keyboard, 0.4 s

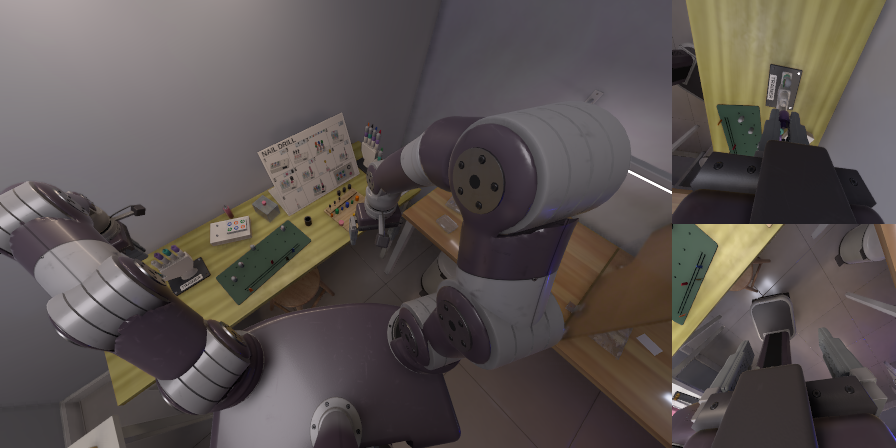R 97 561 322, 0 100 0, 99 0 14, 94. L -587 662 319, 1 100 -1, -62 1 78, 15. Base. Camera 1676, 0 84 54, 100 0 0

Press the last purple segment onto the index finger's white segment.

L> f6 x15
